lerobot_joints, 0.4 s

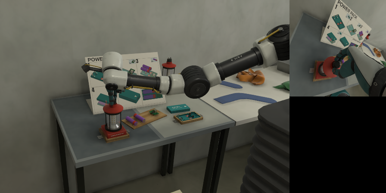R joints 53 27 45 -21 -104 94, 489 -585 174, 0 -1 -100, -52 -86 1, 26, tips 15 26 124, 24 66 125, 6 67 125, -10 43 56, -22 42 51. Torso joints 381. Base. Camera 896 352 658, -47 -78 -41, -86 50 4
{"j1.pos": 52.8, "j2.pos": 27.0, "j3.pos": 44.9, "j4.pos": -21.4, "j5.pos": -104.4, "j6.pos": 94.1, "grip.pos": 27, "thumb_x.pos": 15.0, "thumb_y.pos": 25.6, "thumb_z.pos": 124.4, "index_x.pos": 23.5, "index_y.pos": 65.8, "index_z.pos": 125.3, "middle_x.pos": 6.5, "middle_y.pos": 67.4, "middle_z.pos": 125.0, "ring_x.pos": -9.9, "ring_y.pos": 43.2, "ring_z.pos": 56.1, "little_x.pos": -21.8, "little_y.pos": 41.7, "little_z.pos": 50.9, "t1.pos": 381.1, "forward.pos": 0.0, "left.pos": 0.0, "turn_left.pos": 0.0}

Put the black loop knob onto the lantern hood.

{"j1.pos": 33.0, "j2.pos": 35.2, "j3.pos": 75.6, "j4.pos": -3.5, "j5.pos": -94.6, "j6.pos": 62.7, "grip.pos": 38, "thumb_x.pos": 15.0, "thumb_y.pos": 21.4, "thumb_z.pos": 124.4, "index_x.pos": 23.6, "index_y.pos": 72.6, "index_z.pos": 125.2, "middle_x.pos": 6.5, "middle_y.pos": 73.1, "middle_z.pos": 125.0, "ring_x.pos": -9.9, "ring_y.pos": 40.6, "ring_z.pos": 63.7, "little_x.pos": -21.8, "little_y.pos": 39.6, "little_z.pos": 55.4, "t1.pos": 381.1, "forward.pos": 0.1, "left.pos": -0.1, "turn_left.pos": 0.0}
